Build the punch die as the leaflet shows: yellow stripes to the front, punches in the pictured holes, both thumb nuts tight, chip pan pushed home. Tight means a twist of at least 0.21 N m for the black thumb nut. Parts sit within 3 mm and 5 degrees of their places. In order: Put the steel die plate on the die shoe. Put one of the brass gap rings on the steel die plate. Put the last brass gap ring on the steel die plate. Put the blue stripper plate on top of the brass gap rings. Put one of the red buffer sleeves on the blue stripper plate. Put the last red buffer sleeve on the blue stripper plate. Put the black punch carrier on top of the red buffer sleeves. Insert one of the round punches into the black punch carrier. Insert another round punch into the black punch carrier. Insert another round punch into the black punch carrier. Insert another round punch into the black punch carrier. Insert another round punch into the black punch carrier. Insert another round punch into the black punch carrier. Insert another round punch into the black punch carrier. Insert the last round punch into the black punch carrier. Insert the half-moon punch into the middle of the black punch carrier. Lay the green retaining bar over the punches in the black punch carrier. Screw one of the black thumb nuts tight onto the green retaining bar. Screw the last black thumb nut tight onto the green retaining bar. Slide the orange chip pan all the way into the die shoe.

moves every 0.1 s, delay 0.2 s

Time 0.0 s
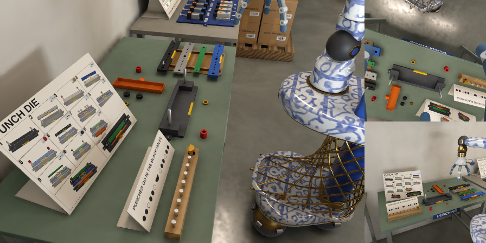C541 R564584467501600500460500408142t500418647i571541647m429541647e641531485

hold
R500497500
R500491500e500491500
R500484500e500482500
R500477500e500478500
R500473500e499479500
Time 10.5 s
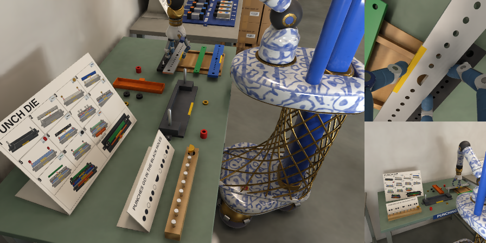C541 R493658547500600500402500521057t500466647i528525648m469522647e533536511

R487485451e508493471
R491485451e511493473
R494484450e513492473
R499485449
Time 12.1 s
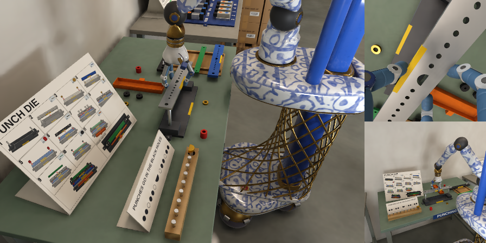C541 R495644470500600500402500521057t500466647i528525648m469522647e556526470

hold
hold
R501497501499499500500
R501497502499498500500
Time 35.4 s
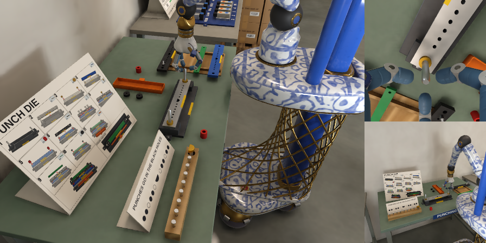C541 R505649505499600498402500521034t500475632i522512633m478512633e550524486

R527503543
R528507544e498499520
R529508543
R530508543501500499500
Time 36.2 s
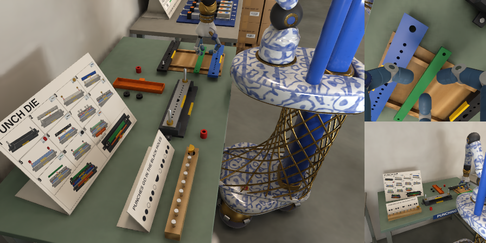C541 R529651541499600498402500521034t500475632i521513633m478512633e555520506

R527510540
R519516527
R510520514
R503513505
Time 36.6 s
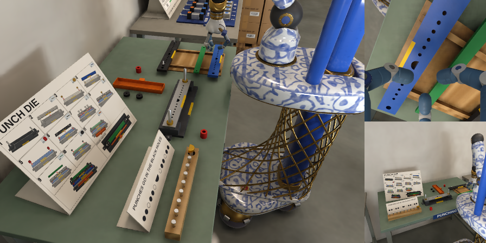C541 R540656558499600498402500521034t500475632i521513633m478512633e554522520

hold
hold
R500500499t500489506i493495503m508496503
Rt500486506i509505505m491505505
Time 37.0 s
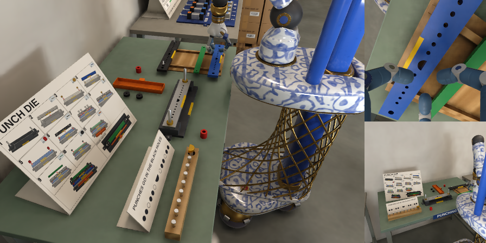C541 R542660560500600499402500521034t500475632i521513633m478512633e552525527

Ri512507506m489507506
Rt500494502i515509506m485509506
Ri510506504m490506504
Ri508504504m492504504
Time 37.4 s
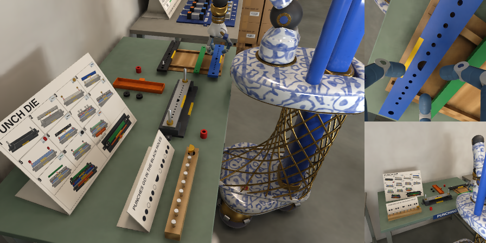C541 R542660560500600499402500521053t500462638i528516638m472516638e552525526

Rt500499501i507504504m493504504
Rt500497502i506503503m494503503
Rt500494504i506504503m494504503
Rt500492505i506503502m494503502
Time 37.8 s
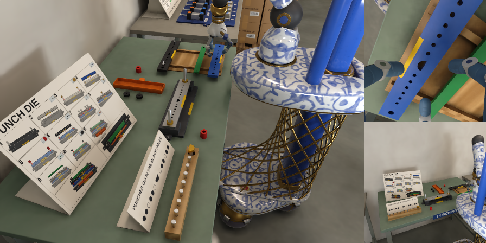C541 R542660560500600499402500521070t500460640i539522644m461522644e552525526

Rt500491505
Rt500493503
hold
R500503500
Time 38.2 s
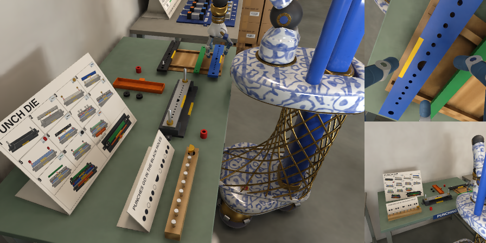C541 R542660560500600499402500521086t500450646i545526646m455526646e552525526

R499507499
R499511499e491507505
R499513500e491509507
R500513500e495508511
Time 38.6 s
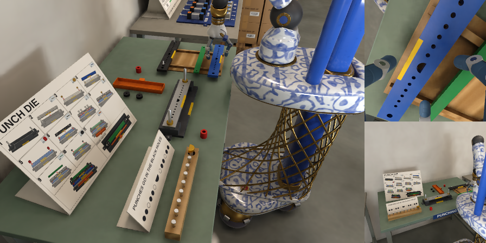C541 R542662560500600499402500521088t500448646i545526646m455526646e551526528

R501512500
R500510499
R500507499
R500503500
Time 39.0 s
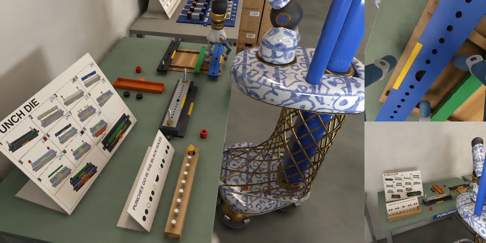C541 R542668560500600499402500521088t500448646i545526646m455526646e548530532

hold
hold
hold
Rt500520500i485492500m515492500
hold
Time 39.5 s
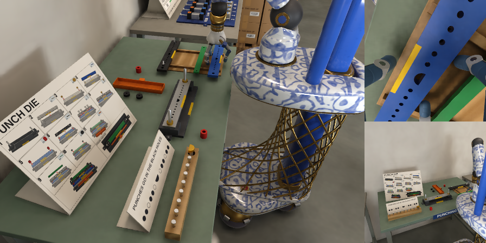C541 R541669560500600499402500521088t500448646i545526646m455526646e548531533

Ri486492500m514492500
Rt500511499i491495500m509495500
R500500500t500517497i489491499m511491499
Rt500523495i488488498
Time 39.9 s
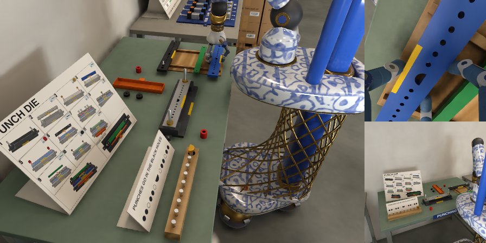C541 R542669560500600499402500521062t500461647i533521647m467521647e548531533

Rt500526494i488485497
Rt500528491i488482495m508490498
Rt500530489i489479494
Rt500531488i491477494
hold
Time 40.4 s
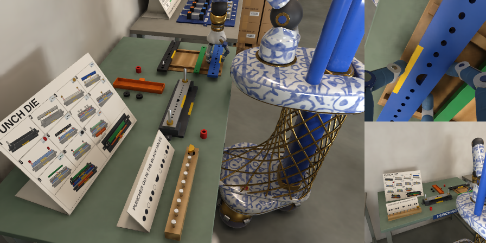C541 R542669560500600499402500521057t500464648i530521648m470522648e548530533

hold
R500497500
R500493500
R500485500
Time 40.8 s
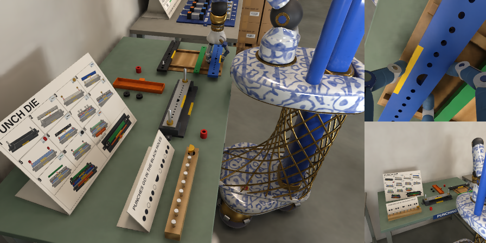C541 R542669560500600499402500522057t500464648i530521648m471523648e548530533

R499477498
R495466491
R490461482
R483468469
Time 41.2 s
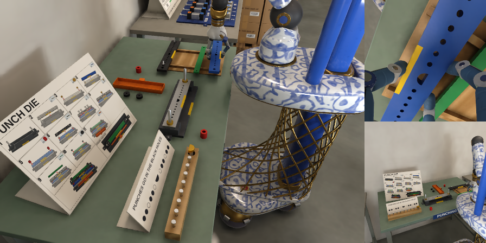C541 R541662559499600499402500521057t500465648i531521648m472524648e550527528

R478480459
R475488454
R475491453500500500500
R475492453
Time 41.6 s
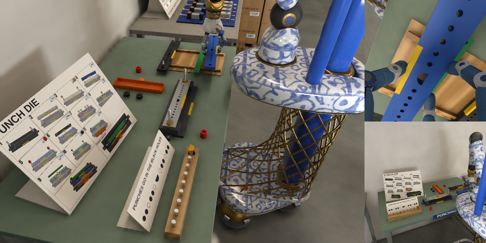C541 R533650545500600499402500521057t500465648i531521648m472524648e556519511

R475491453
R475491453
R475491453e503501474
R475491453e502502475
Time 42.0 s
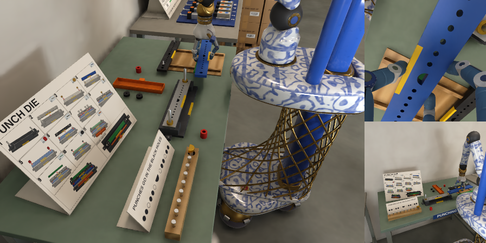C541 R523647524500600500402500521057t500465648i531521648m472524648e559517498

R475491453e502503478
R475491453e501505480
R475491453
R476492453
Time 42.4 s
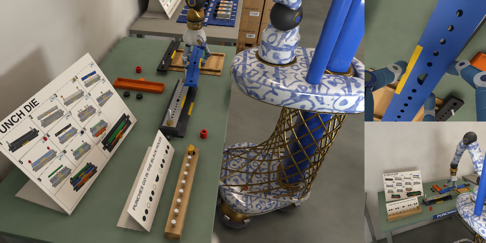C541 R512644504501600500402501521057t500465648i532521648m472524648e560518487

R476492453
R476492453
R477494456
R484505470
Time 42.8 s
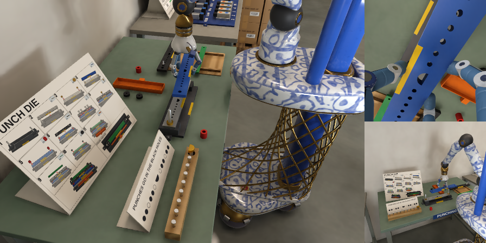C541 R502640483501600500402501521057t500465648i532521648m472525648e560521478

R491514484
R496510495
R499503499
R501499501
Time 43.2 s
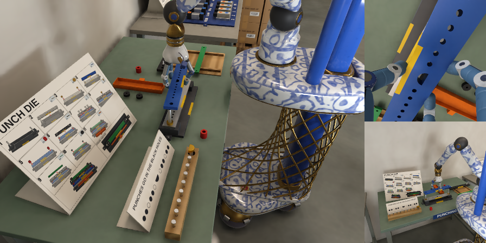C541 R495644471501600500402501521057t500465648i532521648m473525648e555526470

hold
hold
hold
R500498500500501500500
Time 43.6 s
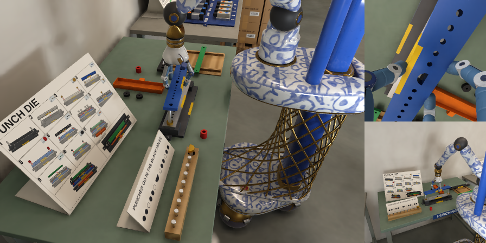C541 R495644471500600500402500521057t500465648i532521648m473525648e555527470

R501498500500502500500
R501498500500502500500
R501499500499502500500
R500499500499502500500
R500498501500502501500
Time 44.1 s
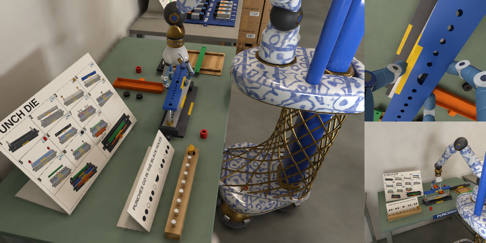C541 R496644471500600500403500524057t500465648i532521648m473525648e555527470

R501498501
R501499500500501500500
R500501500
R500504500500501500500
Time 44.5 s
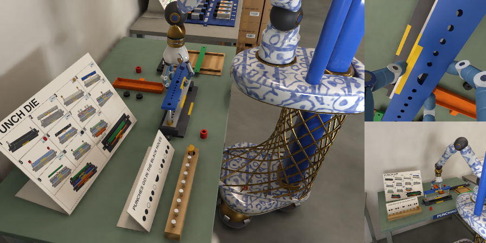C541 R496644472499600499403500526057t500465648i532521648m473525648e555526470

R501504500
R501504500
R500506501e497504495
R500509501
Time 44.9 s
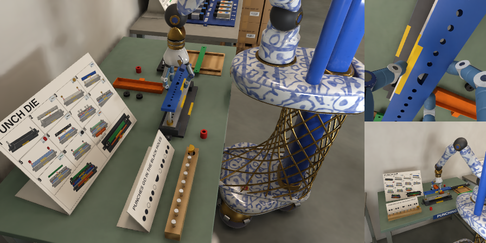C541 R496646471499600499404500527057t500465648i532521648m473525648e554527470

R500514500
R500519500
R500520500
R500519500
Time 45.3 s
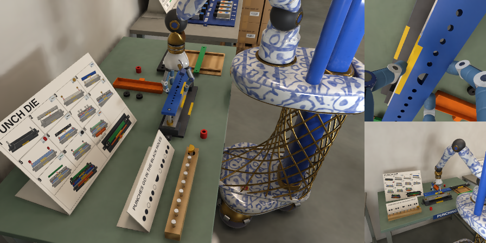C541 R496651471499600499404500527057t500465648i532521648m473525648e552530468

R501515501
R501509501
R500503501
R500500500
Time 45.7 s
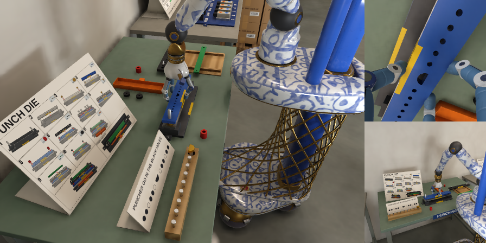C541 R496660471500600499404500527057t500465648i532521648m473525648e547534467

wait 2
R500500500t500501500i499497499m506492499
Rt500489502i509503501m494499502
Rt500472503i524512502m476509503
R501501500t500462500i535518500m462518500
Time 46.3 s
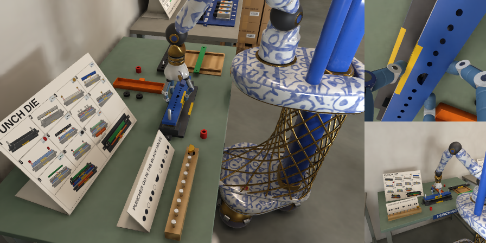C541 R496661472499600499404500527059t500463648i533521648m473525648e546535467

Rt500468497i531517497m462515497
Rt500479496m476509495
Rt500489497
hold
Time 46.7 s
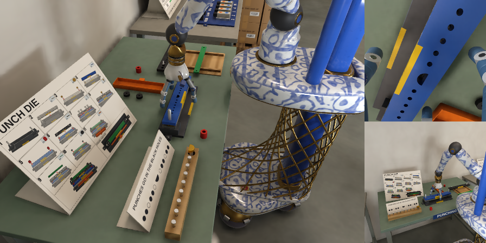C541 R496661472499600499404500527136t500425649i567538649m436540649e546535467

hold
Rt500501500
R500496500t500507500i495498500m505497500
R500491500t500513500i491495500m510494500
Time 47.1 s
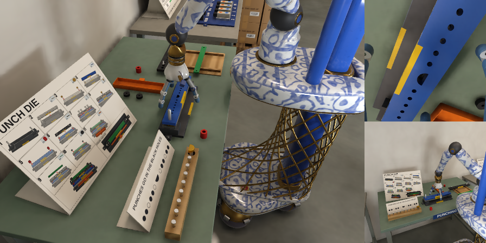C541 R496661472499600499404500527142t500417647i571541647m429541647e546535467

R500485500t500511500i490495500m510494500
R500480500t500509499i491495499m509494499
R502477497t500506500i491495500m509494500
R506477491t500505500i491494500m510494500
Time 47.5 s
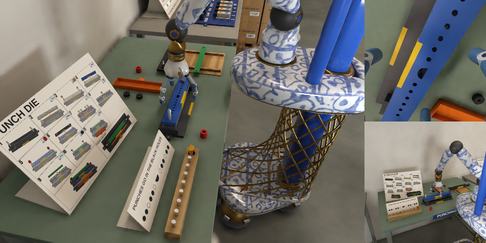C541 R496656472499600499404500527125t500430647i561536647m440535647e548533467

R510482484500499500500t500505500i490494500m511494500
R512492478t500507500i491494500m510494500
R514499475500499499500t500508500i491495500m510494500
R515502474t500508500i490494500m510494500
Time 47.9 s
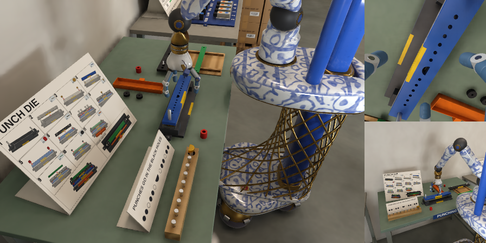C541 R499648467499600499404499527102t500437647i550529647m451528647e555527468

R516502475500499500500t500508500i490494500m510494500
R516502475500499500500t500508500i490494500m511494500
R515502475500499500500t500509500i489494500m509495500
R515503475500499500500t500509500i495497500m505498500
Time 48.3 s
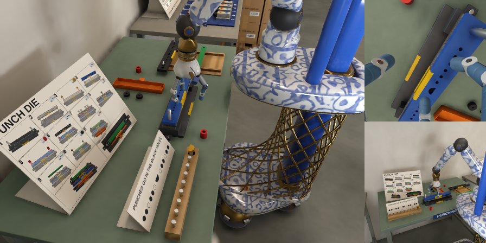C541 R506648455500600499403500525078t500447647i539522647m463521647e560527464

R515502474500498500500t500512500i495497500m503498500e512503488
R516502474t500512500e512503488
R516503475t500504499i492496498m507496498e510503489
R515506477499499499500t500511497i482490494m517490494e507504490
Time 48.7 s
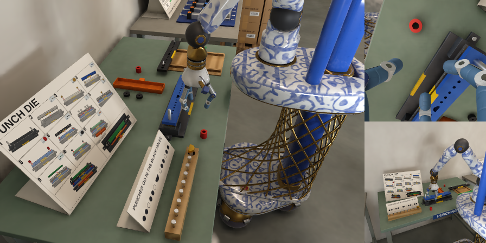C541 R512649444500600500403500523059t500459647i531518647m469518647e566528459

R513510479t500502499i498499499m502499499
R510514483500499500500t500502501i505503502m495503502
R508518487i510506503
R505519493i506503501
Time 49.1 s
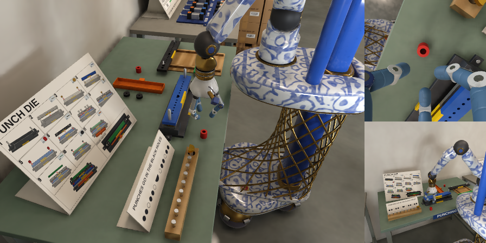C541 R519653434500600500402500522039t500467645i521513644m478512644e569530454

R502517497
R500514499m499501500
R500509500
hold
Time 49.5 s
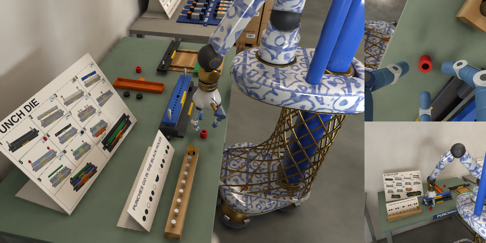C541 R520661431500600500402500522051t500466647i529517646m471517647e567534449

hold
R500500500
hold
R500503500t500506500i496498500m505497500
R500508501
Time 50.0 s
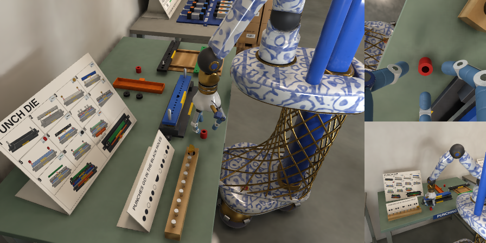C541 R520662431500600500402500522052t500466647i530517646m471517647e566535449

R500513501t500506500
R500516500500500499500t500506500i496498500m505497500
R500515500t500506500i496498500m505497500
R500513500t500506500i496498500m505497500
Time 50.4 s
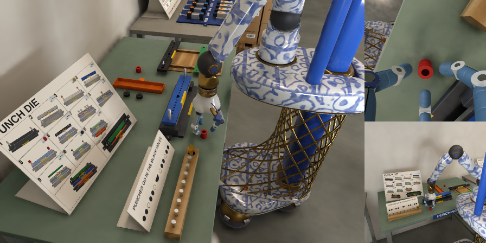C541 R520666431500600500402500522043t500472647i526515646m475515647e564537448

R500508501t500506500i496498500m505497500
R500503500t500506500i496498500m505497500
Rt500506500i496498500m505497500
Rt500506500i496498500m505497500
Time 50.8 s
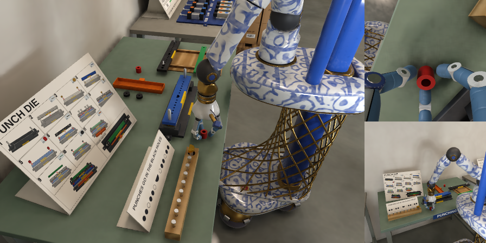C541 R520671432501600500402501522030t500479647i522513646m480512647e561541446

Rt500506499i496498500m505497499
Rt500502499i499499500m502499499
R500496501t500504497i495496497m506496496
R500489500t500507496i491494495m509494494
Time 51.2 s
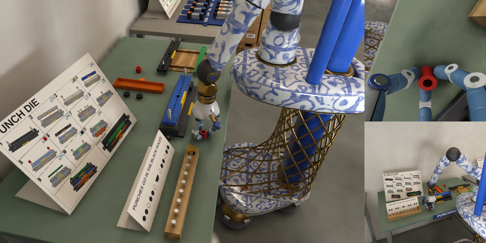C541 R520672431501600500402501522021t500485647i519511647m484509648e561541446

R495481501t500507497i491495496m509494496
R487475503
R478470504m507495497
R470467506
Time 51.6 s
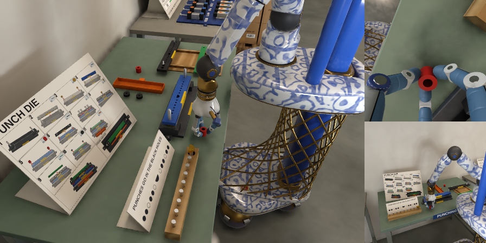C541 R520667432501600500402501522019t500485646i519510646m486509646e563538448

R466465507
R465466507e495496508
R464466507e494498506
R465467507
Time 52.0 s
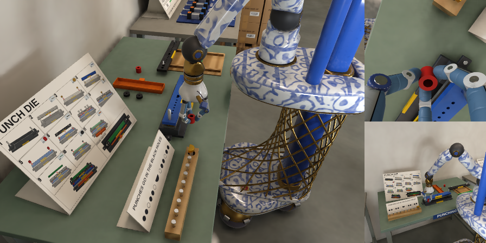C541 R508653434501600499402501522019t500485646i519511646m485508647e562534453

R470478507
R480497505
R490507502
R496505500500500501500
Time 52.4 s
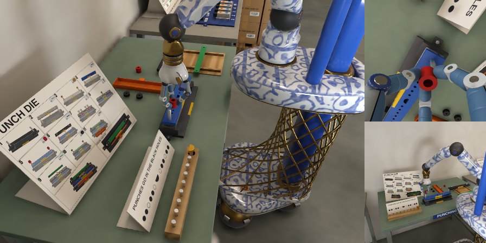C541 R493640437501600499402501522019t500485646i519511646m485508647e558534455

hold
hold
R502505500
R503510501
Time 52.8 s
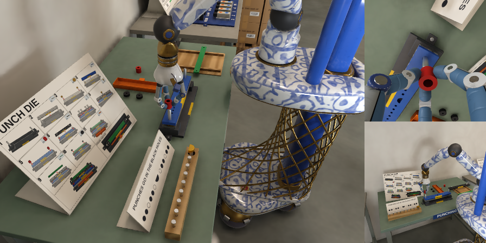C541 R490642437500600500402501522019t500485646i519511646m485508647e556536455

R501511501
R500511501
R500516500
R500520500
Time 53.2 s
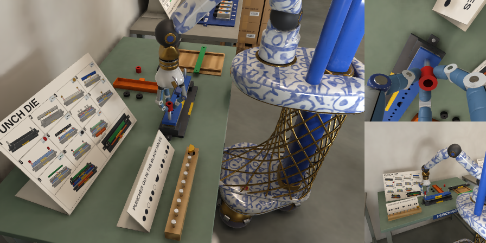C541 R491645438500600500402500522019t500485646i519511646m485508647e555537454

R500519500
R500516500
R501509500
Ri491496496m508497496
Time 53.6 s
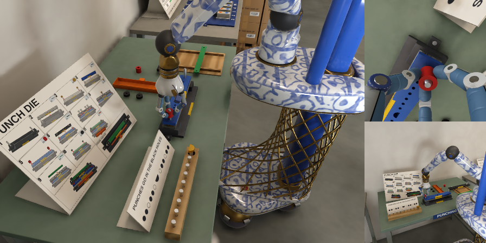C541 R491653438500600500402501522019t500485646i518511646m485508647e552540453

hold
hold
R500501500t500504498i493497497m506497497
R500502500t500501499i498499499m502499499
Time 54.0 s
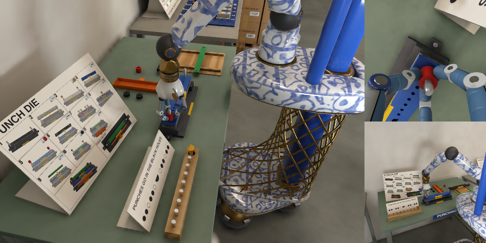C541 R491655438500600500402500522019t500486646i518511646m486509646e552541452

Rt500499500i501500500m499500500
R500498500t500499500i501500500
R500486500t500498500i502501500m499501500
R499473502t500497500i502501500m498501500
